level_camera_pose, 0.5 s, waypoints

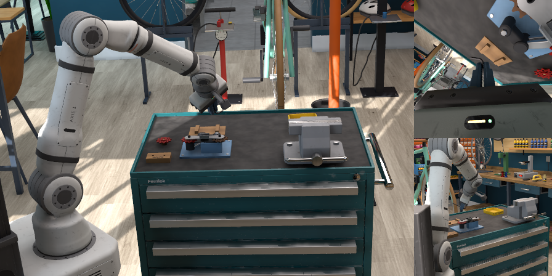R -29 753 1963, 8 76 64, -75 47 -46, 3. Base. Camera 856, -2 40 92, 100 6 0
R493688741508576564425547454003 B500500500

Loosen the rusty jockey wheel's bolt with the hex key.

R495687734517568571402517507000
